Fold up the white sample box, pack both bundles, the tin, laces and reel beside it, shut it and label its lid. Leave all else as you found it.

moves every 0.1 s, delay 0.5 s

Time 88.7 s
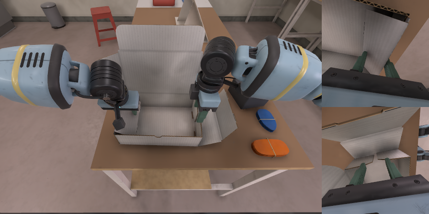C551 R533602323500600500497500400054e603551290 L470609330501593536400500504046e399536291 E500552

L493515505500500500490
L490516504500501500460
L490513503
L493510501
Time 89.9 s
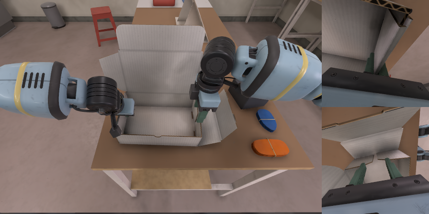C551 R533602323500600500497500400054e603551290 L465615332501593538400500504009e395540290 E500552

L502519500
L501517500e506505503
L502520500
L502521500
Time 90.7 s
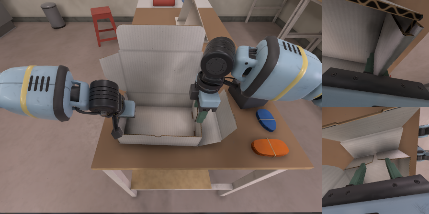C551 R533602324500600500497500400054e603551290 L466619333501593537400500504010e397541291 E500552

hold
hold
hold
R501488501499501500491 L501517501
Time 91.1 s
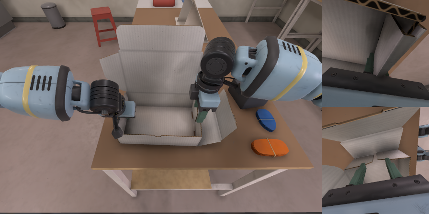C551 R533602324500600500497500400054e603551290 L466619332501593536400500504010e397542291 E500552

R502470501499504500500 L501514501
R506461503500513500500e504478500 L501510501
R510464501499523500500 L501508501
R515471499499531501500 L502507501
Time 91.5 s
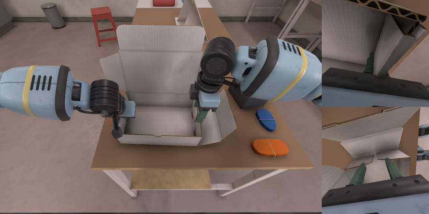C551 R534602324500600500497500400054e603551290 L466619332501593536400500504010e397542291 E500552

R517479499498534503500
R520487499495534506500
R523492500493533509500
R525498501493532512500e529504478
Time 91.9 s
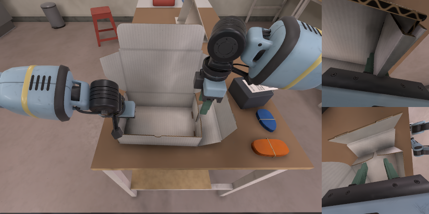C551 R537586323500600499472499404045e605543290 L465619332501594535400500504010e396541290 E500552

R526501501492531513500e531505474
R527503501492531514500
R527504502492530515500
R526507501492529516500
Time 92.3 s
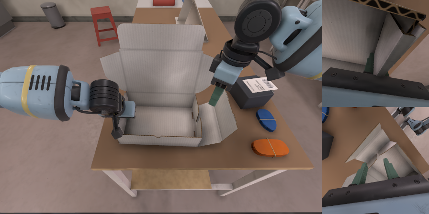C551 R546581322488599495430488430045e613543284 L466619332501594535400500504010e396541290 E500552

R525511501492528518500
R521523501493523523500
R516535501494517527500
R507541502497509525500
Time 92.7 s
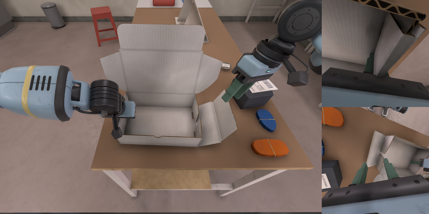C551 R556582323467594494412467465045e626546272 L466619332501594535400500504010e396541290 E500552

R498538502500503520500e504517486
R495524501501501512500
hold
R500501501
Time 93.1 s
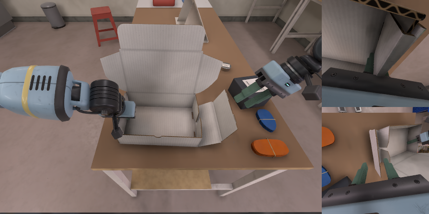C551 R565591322437578501422437501045e637553255 L466619332501594535400500504010e396541290 E500552

hold
hold
hold
R499501500
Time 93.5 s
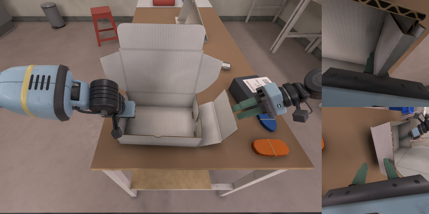C551 R564601322423564503436423503045e638557251 L466619332502594535400500504010e396541290 E500552

hold
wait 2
R486501501
R471501501
R465501502
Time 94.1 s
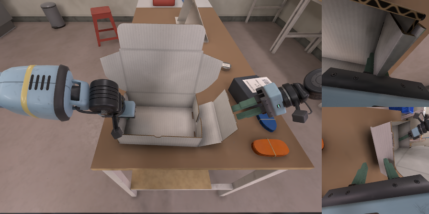C551 R564601322423564503436423503045e638557251 L466619332502594535400500504010e396541290 E500552

R466501502500501500500
R466501501
R467502501
R470502501e490501515
R473502502e490501514
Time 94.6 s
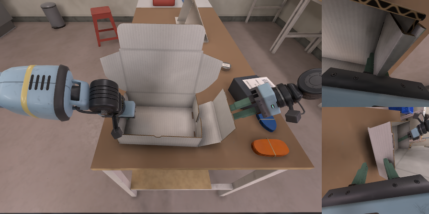C551 R554602323423564503436423503045e635559255 L466619332502594535400500504010e396541290 E500552

R477502501
R482502501499500499500
R487503501499500494500
R491504501499500488500
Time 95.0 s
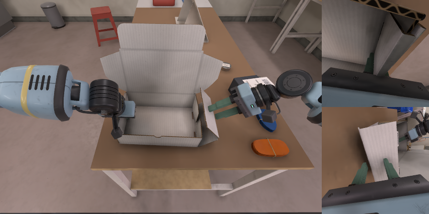C551 R542602323423564504436423503045e631561261 L466619332502594535400500504010e396541290 E500552

R494503502499500483500
R496503501499500481500
R497504501499500481500
R498504501499500481500
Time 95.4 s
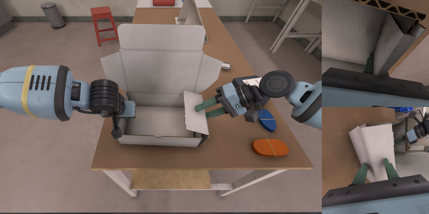C551 R532602323426567503433426504046e627562267 L466619332502594535400500504010e396541290 E500552

R497504502501501481500
R498505503503502481500e481485519
R498505503505502482500e481484518
R499505504506501482500e479488517
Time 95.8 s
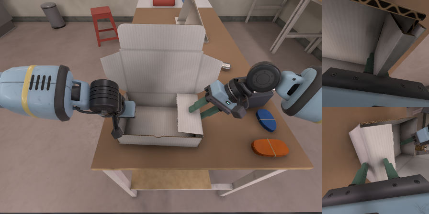C551 R530603324443582503418443505045e621557275 L466619332502594535400500504010e396541290 E500552

R499505504506501482500e476492517
R499505504506502482500e476491516
R499507504508502485500
R499508506511501489500
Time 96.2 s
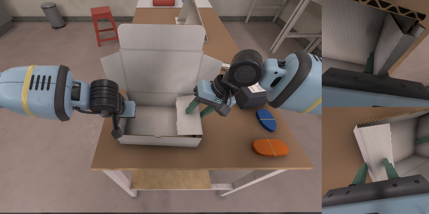C551 R530604324471595507405470505045e613550283 L466619332502594535400500504010e396541290 E500552

R500510508514501493500
R500511510516500497500
R500508507511500500500
hold
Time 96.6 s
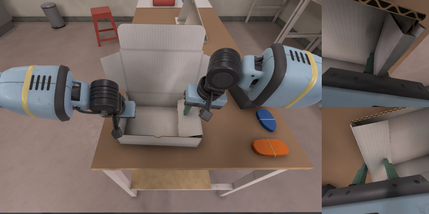C551 R529606325493599516400493505045e604547290 L466619332502594535400500504010e396541290 E500552

hold
R499502501
R500503501500500500490
R504509503500500500490
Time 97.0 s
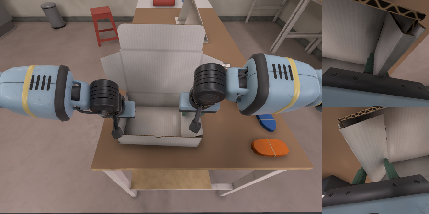C551 R529609328502593536400500506045e602548290 L466619332502594535400500504010e396541290 E500552

R507516505500500500460
R507519504499500500490
R508516502499500501490
R507513501499500500474e503502498
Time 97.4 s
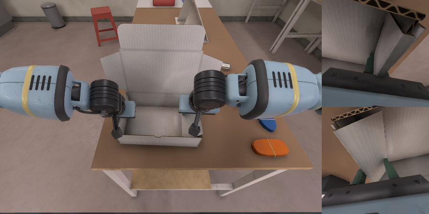C551 R530610329503593538400501506039e602548290 L466619332501594535400500504010e396541290 E500552

R505508501
R500506501500500500500
R499507501
hold
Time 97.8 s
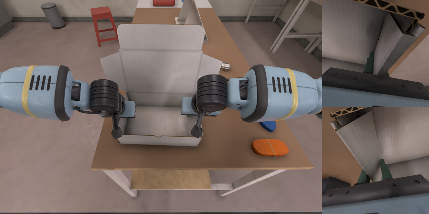C551 R532614330502593537400499506023e605551289 L466619332502594535400500504010e397542290 E500552

hold
R499511501500501500508
R499515501
R499518501
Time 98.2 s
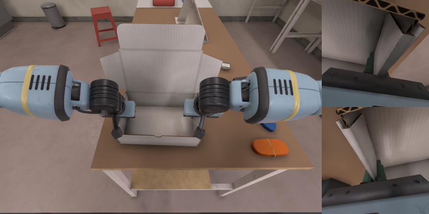C551 R534615330502593537400500505008e606550288 L466619332501594535400500504010e396541290 E500552

R499519501499501501508
R499520500
R499520500
R498521500
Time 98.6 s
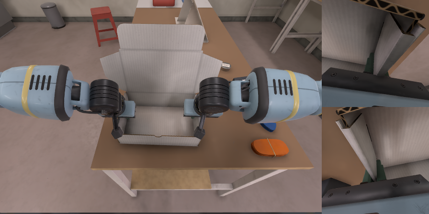C551 R534616330502593538400501505009e605551289 L466619332501594535400500504010e396542290 E500552

R499522501
R499521501
R499520501501499500500
hold
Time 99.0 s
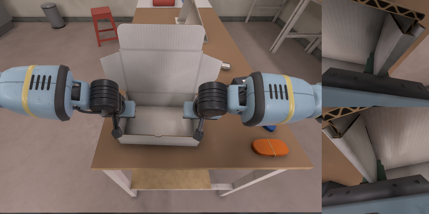C551 R534619330502593537400500506010e605553289 L466619332502594535400500504010e396542291 E500552

hold
R499520501501500500540
R499520501501500500540
R499519501501500500540
R499519502502500500540
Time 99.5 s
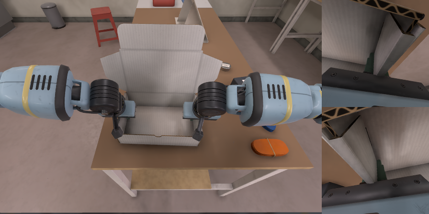C551 R534619330502593536400500506010e605553289 L466619332502594535400500504010e396542291 E500552

R500519502503500499529
hold
hold
hold
R501512501
